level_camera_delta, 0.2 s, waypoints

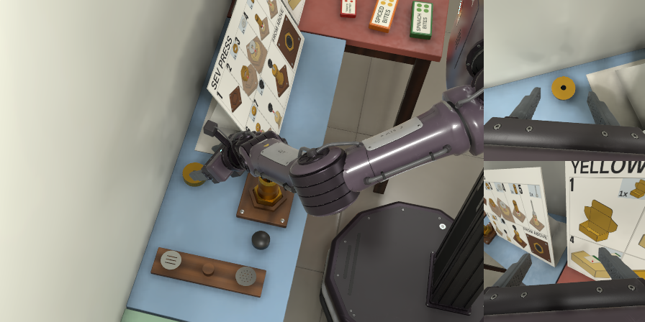R 190 1292 1431, -65 65 -40, -32 25 91, 110. L -70 1403 865, -51 78 35, 57 1 82, 76. Camera 1500, 1 85 53, 100 -1 0

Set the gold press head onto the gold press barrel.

R500500500500500500500 L492524502501507500500
